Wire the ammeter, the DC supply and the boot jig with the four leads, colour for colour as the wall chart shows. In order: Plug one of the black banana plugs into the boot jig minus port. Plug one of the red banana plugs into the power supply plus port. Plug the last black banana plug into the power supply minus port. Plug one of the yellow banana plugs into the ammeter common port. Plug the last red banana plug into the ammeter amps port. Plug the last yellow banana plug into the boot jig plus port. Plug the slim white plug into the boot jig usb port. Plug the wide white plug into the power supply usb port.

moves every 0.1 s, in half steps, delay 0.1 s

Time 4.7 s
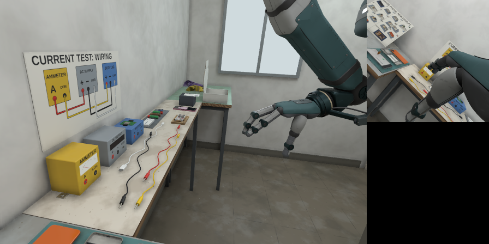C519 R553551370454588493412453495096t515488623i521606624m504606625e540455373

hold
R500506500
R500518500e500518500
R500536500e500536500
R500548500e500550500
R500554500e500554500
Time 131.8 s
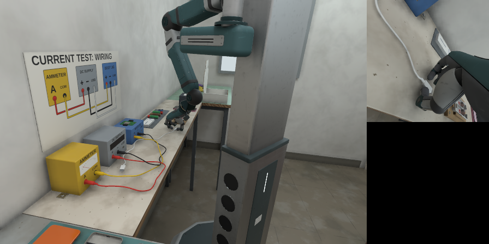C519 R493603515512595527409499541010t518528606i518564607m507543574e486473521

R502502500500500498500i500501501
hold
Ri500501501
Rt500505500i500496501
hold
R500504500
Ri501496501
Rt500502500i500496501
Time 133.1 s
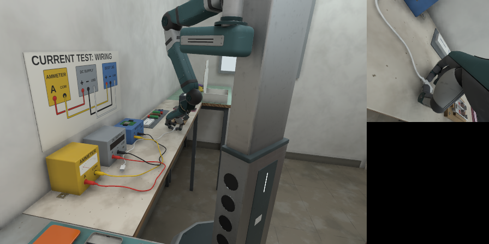C519 R493603515512596527409499541001t517534606i518559608m507543574e486472521

Rt501505497i501495498
Ri501495498m500500497
Rt501505498i501494498m500500497
Rm500500497
Rm500500497
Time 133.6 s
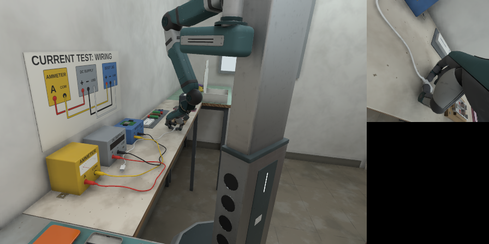C519 R493603515512596527409499541001t518535605i519558606m507543570e486473521

Rm500500497
hold
R502502498t501506498m500500497
R497492488500496500500
R493476479500492500500t501506497i501494498m500501498
R490448482500490500500t500506497m500501498
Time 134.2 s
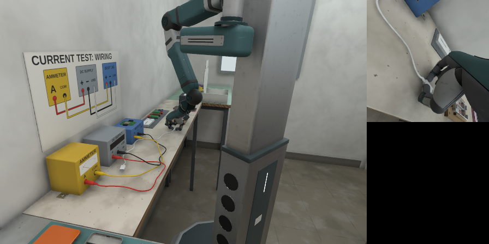C519 R493603515512596527409500541001t518535606i518558607m507543565e485472521

R487428495t500503498i501497499
R479436535502500500500m500501500
R471456576506506499500t500504498i500496498
R469470601506510499500t500503499i500497499
R470474607505510497500
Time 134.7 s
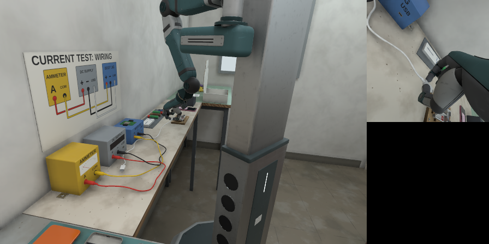C519 R488589519512595529408499538001t518535606i519558608m507545563e484457521

R475480610505510497500m500500501
R483486610505510497500
R495494611505512497500t501504498i501496498m499500500
R504498614507512496500t501505497i501495497m500500499
R508502615507512496500t501506497
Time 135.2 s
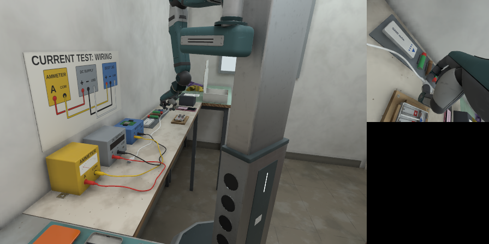C519 R483584547517593532411500546001t517534606i518558608m507545564e494446529

R510504612507510496500t501507497i501494497
R512508612505510497500
R514514612505508497500i501493497
R519522608507508496500
R523532606507508496500m500500499
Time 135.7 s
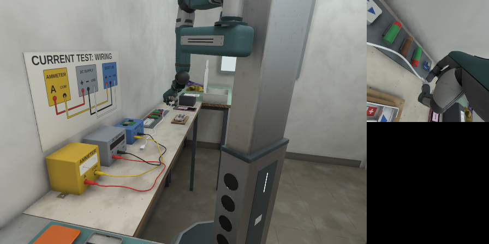C519 R485586573522591535416500554001t518535606i519557608m507545563e504449536

R525538599505508497500
R523542589505506497500
R517542560
R508540529
R502536508502500500500
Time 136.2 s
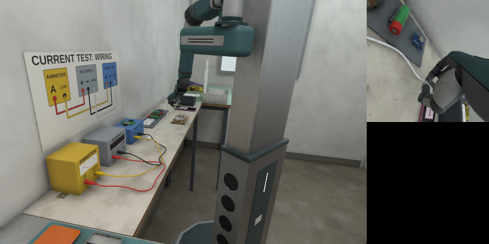C519 R492596599527589537419500559001t518534607i518557608m507545562e512463540

R500532500i501494497
R500520500t501504498i501496498
Rt500503498i500497498m500500501
Rm500500502
Ri501497498
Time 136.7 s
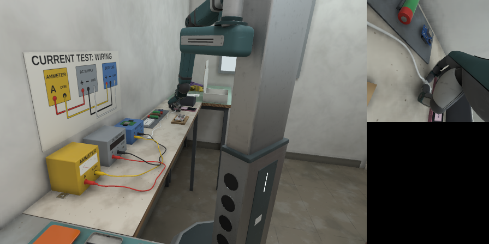C519 R492602600528588538419500559002t518534606i518557608m507545562e513470539

Rt500503499i500498499
Rt500501500i500499500m500500499
Rt500499500i500501500
Rt500496501i499503500
Rt500494501i499505500
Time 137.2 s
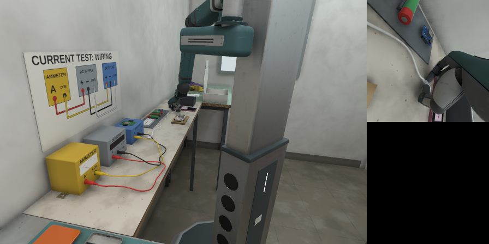C519 R492602600528588538419500559002t517534607i518558608m507545563e513470539

Rt500493501i499508500m500499505
Rt500495500i499506500m500498507
Rm500499508
Rt500499499m499500506
Rt500501500m499500504
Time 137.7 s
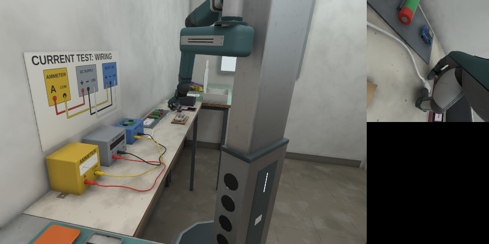C519 R492602600528588538419500559012t517527607i517565608m507543568e513470539

Rt500502499i500498499m500500503
Rt500504499i501496499m501500500
Rt500502499i500498499m500500501
R500494498t500501500i500501500
R502464498
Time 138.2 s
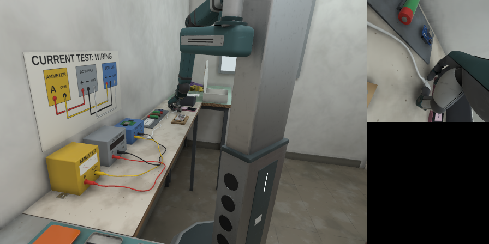C519 R492602600528588538419500559009t518529606i518563607m506543573e513470539

R505434493498500500500
R523426475493502497500
R545436451489504496500
R560450438487506495500
R569456432484508493500
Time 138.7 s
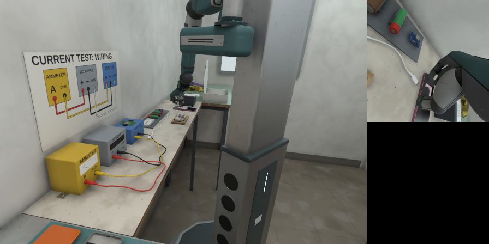C519 R497587593530589534420504560010t517529606i518565607m506543574e514454541

R570460428482510494500
R568462426482510494500
R568462426482510494500
R568462424482510494500
R567460422482510494500
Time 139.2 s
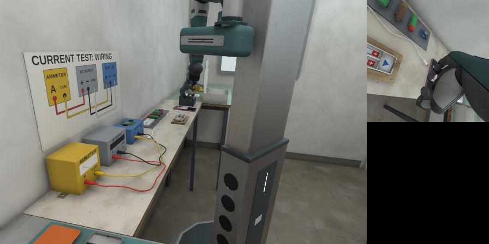C519 R514577573536592518426516565010t517529606i518565607m506543574e520437540

R563460421483510496500
R560460419483510496500
R558462418483510496500
R558462418481510496500
R556460416481510496500
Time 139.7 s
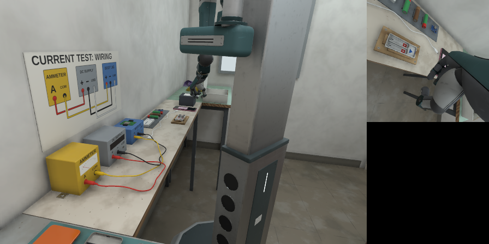C519 R528567552540592502432528568010t517529606i518565607m506543574e528423537

R553460415481512496500
R548464420483510498500
R532476448489508498500
hold
R504500499498500498500
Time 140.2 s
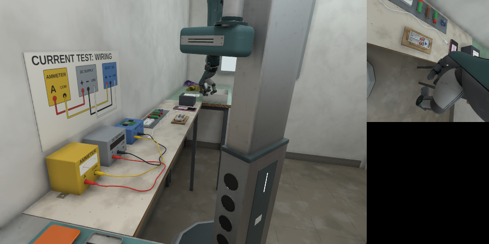C519 R538559534541590488438538569010t517529606i518565607m506543574e535412533

hold
hold
hold
hold
B500500497
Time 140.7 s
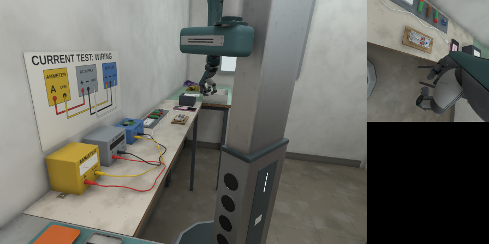C519 R539559534542590487438539568010t517529606i518565607m506543574e536412533

B500500491
B500500481
B500500470
B500500460
R502500500 B500500451
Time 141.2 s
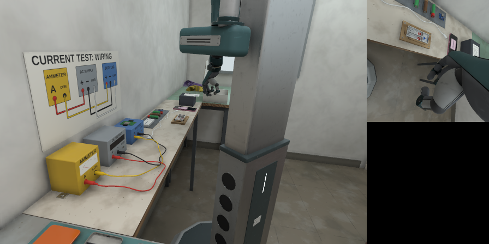C519 R544559535541590485443539572010t517529606i518565607m506543574e540412534

B500500442
R502500500500502500500 B500500434
B500500428
B500500423
B500500419
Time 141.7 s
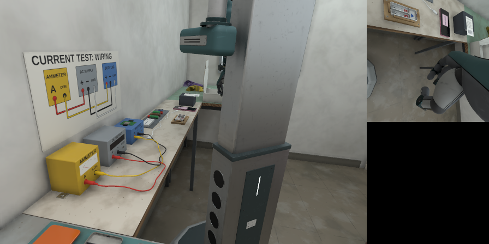C519 R563559535536590476461539583010t517529606i518565607m506543574e558412535

B500500416
B500500414
B500500414
B500500414
B500500417
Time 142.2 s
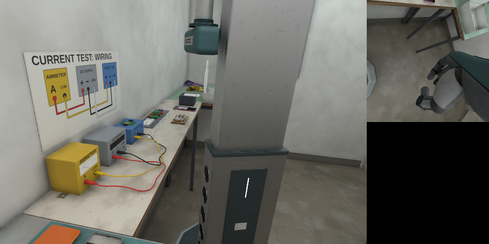C519 R588559528527590466487539591010t517529606i518565607m506543574e583412530

B500500421
B500500426
B501500432
B501500438
B500500447
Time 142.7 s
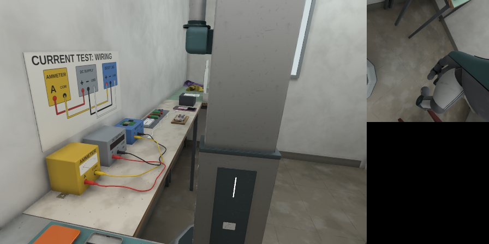C519 R608559517517590460512538592010t517529606i518565607m506543574e604412519

B500500456
B500500466
B500500476
R498500502 B500500487
R498500502500498500500 B502500497
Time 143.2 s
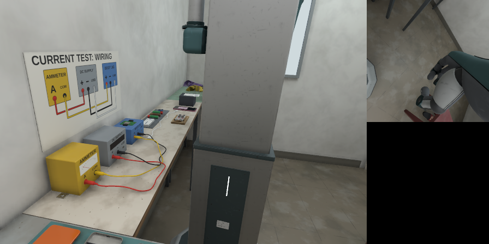C519 R616559509512590458523539589010t517529606i518565607m506543574e613412511

B507500505
R500500500 B516500513
B526501521
R501500504 B536501529
B544502534
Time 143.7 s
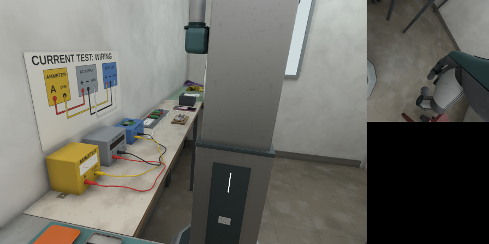C519 R615559516514590459520538590010t517529606i518565607m506543574e613412519

B552502539
B558502545
B564503549
B569504554
R498500502 B572504556
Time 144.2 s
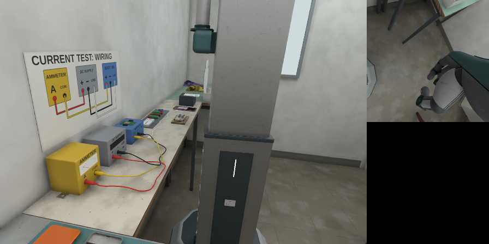C519 R609559556520590461505538592010t517529606i518565607m506543574e608412553

B574504556
B574504557
B573504557
B571504555
B568504553
